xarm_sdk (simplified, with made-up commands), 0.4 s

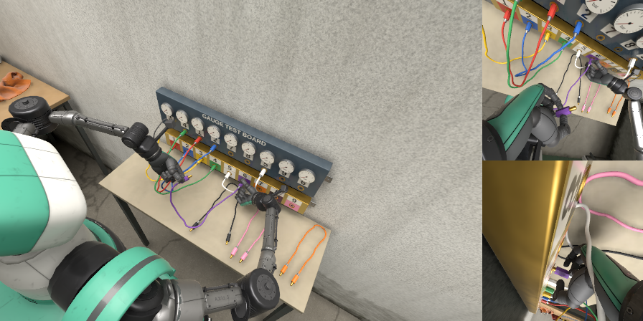R 588 -148 89, 35 94 -2, 0 -2 -100, 17, tips 17 25 107, 17 70 107, 6 44 74, -10 40 64, -22 40 57. L 376 -42 269, -21 -86 -47, -52 -30 80, 3, tips 18 -34 106, 18 -60 107, 7 -45 63, -10 -43 56, -22 -42 51. Base. Camera 45 -386 967, 58 26 -77, 50 -86 8
right.set_servo_cartesian([588.1, -147.6, 89.4, -90.9, -0.3, -20.7])
right.set_gripper_position(147)
right.move_thumb(16.9, 25.2, 106.9)
right.move_index(16.9, 69.8, 107.5)
right.move_middle(6.3, 43.8, 74.1)
right.move_ring(-9.7, 40.3, 63.5)
right.move_little(-21.8, 39.5, 57.3)
left.set_servo_cartesian([375.6, -42.4, 268.6, 120.3, -22.4, -26.4])
left.set_gripper_position(27)
left.move_thumb(17.6, -34.3, 106.2)
left.move_index(18.2, -59.5, 107.0)
left.move_middle(6.5, -45.0, 62.8)
left.move_ring(-9.7, -43.0, 55.9)
left.move_little(-21.9, -42.1, 50.8)
base.move(0.0, 0.0, 0.0)

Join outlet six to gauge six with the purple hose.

right.set_servo_cartesian([566.4, -147.6, 89.3, -90.9, -0.3, -20.6])
right.set_gripper_position(148)
right.move_thumb(16.8, 25.6, 106.5)
right.move_index(15.9, 70.5, 107.3)
right.move_middle(6.3, 43.5, 74.6)
right.move_ring(-9.7, 40.3, 66.2)
right.move_little(-21.8, 39.5, 59.3)
left.set_servo_cartesian([375.5, -42.2, 268.8, 120.3, -22.3, -26.4])
left.set_gripper_position(0)
left.move_thumb(18.5, -44.7, 101.8)
left.move_index(20.3, -48.7, 100.3)
left.move_middle(6.6, -45.0, 62.9)
left.move_ring(-10.3, -43.5, 55.3)
left.move_little(-22.2, -42.0, 51.0)
base.move(-0.1, 0.0, 0.0)
